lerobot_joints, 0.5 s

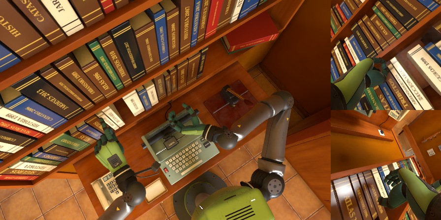R joints 110 47 -70 133 53 -68 -54, 490 -75 1390, 98 -2 17, 12 83 -55, 46, tips 15 16 124, 21 77 125, 4 77 125, -13 78 122, -27 80 109. L joints 116 54 -65 119 41 -78 62, 532 200 1498, 85 -2 -53, -53 1 -85, 0, tips 33 -78 95, 29 -110 122, 5 -40 64, -10 -38 59, -22 -37 55. Camera 264 84 2252, 28 -13 -95, -56 -83 -6
{"right_j1.pos": 109.6, "right_j2.pos": 46.6, "right_j3.pos": -69.6, "right_j4.pos": 133.1, "right_j5.pos": 52.7, "right_j6.pos": -68.4, "right_j7.pos": -53.9, "right_grip.pos": 48, "right_thumb_x.pos": 15.2, "right_thumb_y.pos": 16.4, "right_thumb_z.pos": 124.0, "right_index_x.pos": 20.9, "right_index_y.pos": 77.2, "right_index_z.pos": 125.2, "right_middle_x.pos": 4.3, "right_middle_y.pos": 76.9, "right_middle_z.pos": 125.2, "right_ring_x.pos": -12.5, "right_ring_y.pos": 78.1, "right_ring_z.pos": 121.7, "right_little_x.pos": -27.5, "right_little_y.pos": 79.8, "right_little_z.pos": 109.5, "left_j1.pos": 115.6, "left_j2.pos": 53.6, "left_j3.pos": -65.2, "left_j4.pos": 119.4, "left_j5.pos": 41.0, "left_j6.pos": -77.7, "left_j7.pos": 61.6, "left_grip.pos": 0, "left_thumb_x.pos": 33.0, "left_thumb_y.pos": -77.7, "left_thumb_z.pos": 94.5, "left_index_x.pos": 29.0, "left_index_y.pos": -110.1, "left_index_z.pos": 121.6, "left_middle_x.pos": 5.4, "left_middle_y.pos": -40.4, "left_middle_z.pos": 63.8, "left_ring_x.pos": -9.7, "left_ring_y.pos": -37.6, "left_ring_z.pos": 58.7, "left_little_x.pos": -22.0, "left_little_y.pos": -37.4, "left_little_z.pos": 54.8}

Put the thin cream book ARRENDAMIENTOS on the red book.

{"right_j1.pos": 104.4, "right_j2.pos": 26.0, "right_j3.pos": -72.4, "right_j4.pos": 128.4, "right_j5.pos": 28.5, "right_j6.pos": -72.2, "right_j7.pos": -34.5, "right_grip.pos": 48, "right_thumb_x.pos": 15.5, "right_thumb_y.pos": 16.1, "right_thumb_z.pos": 123.8, "right_index_x.pos": 20.9, "right_index_y.pos": 77.3, "right_index_z.pos": 125.2, "right_middle_x.pos": 4.3, "right_middle_y.pos": 76.8, "right_middle_z.pos": 125.2, "right_ring_x.pos": -12.6, "right_ring_y.pos": 78.4, "right_ring_z.pos": 121.7, "right_little_x.pos": -27.5, "right_little_y.pos": 79.7, "right_little_z.pos": 109.5, "left_j1.pos": 115.6, "left_j2.pos": 53.7, "left_j3.pos": -65.2, "left_j4.pos": 119.4, "left_j5.pos": 41.0, "left_j6.pos": -77.5, "left_j7.pos": 61.6, "left_grip.pos": 0, "left_thumb_x.pos": 33.0, "left_thumb_y.pos": -77.7, "left_thumb_z.pos": 94.5, "left_index_x.pos": 29.0, "left_index_y.pos": -109.8, "left_index_z.pos": 121.5, "left_middle_x.pos": 5.4, "left_middle_y.pos": -40.0, "left_middle_z.pos": 64.4, "left_ring_x.pos": -9.4, "left_ring_y.pos": -38.1, "left_ring_z.pos": 58.3, "left_little_x.pos": -21.2, "left_little_y.pos": -37.0, "left_little_z.pos": 54.8}
